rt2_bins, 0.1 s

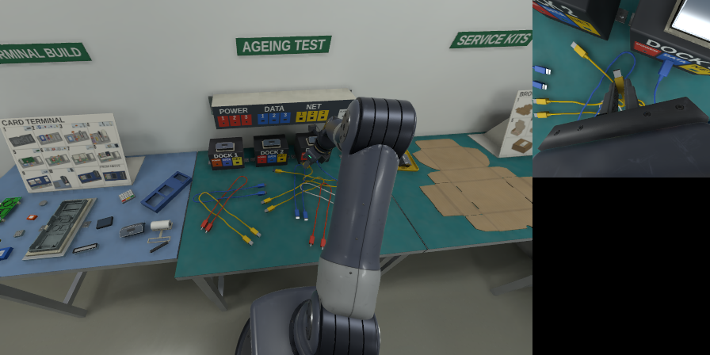R 621 -94 67, 27 22 -94, 61 -79 -1, 13. Base. Head -6 47. Camera 21 145 654, 68 -7 -73, -10 -99 0

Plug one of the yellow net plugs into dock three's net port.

0 128 112 128 128 128 106 254 128 128 128 128 128
